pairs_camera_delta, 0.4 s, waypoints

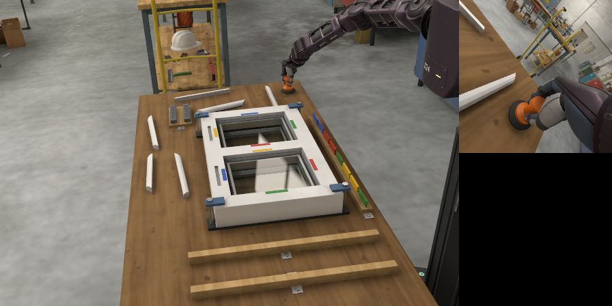R 236 -286 1974, 7 82 56, -38 -50 78, 14, tips 13 23 104, 21 48 105, 7 50 105, -8 36 47, -18 35 43. Base. Camera 1675, -5 -85 -52

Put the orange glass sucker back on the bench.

position x=+0 y=+4 z=+2 rotation rx=+1.1 ry=+0.3 rz=-0.4 grip=-13 thumb thumb_x=+1 thumb_y=+19 thumb_z=-6 index index_x=-2 index_y=-11 index_z=-5 middle middle_x=-3 middle_y=-14 middle_z=-8 ring ring_x=-1 ring_y=+0 ring_z=+0 little little_x=+0 little_y=-1 little_z=+0 | base forward=+0 left=+0 turn_left=+0.0
